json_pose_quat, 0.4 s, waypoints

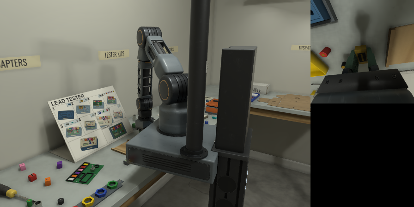R 308 -204 19, 0 0 -100, 21 98 0, 25. Base. Camera -226 821 540, 40 -87 -28, -91 -42 -1
{"arm": {"position": [0.308, -0.204, 0.019], "rotation": [0.001, -0.104, -0.995, -0.002], "gripper": 0.025}, "base": [0.000, 0.000, 0.000]}

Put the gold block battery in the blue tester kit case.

{"arm": {"position": [0.303, -0.208, 0.073], "rotation": [0.001, -0.033, -0.999, -0.004], "gripper": 0.000}}
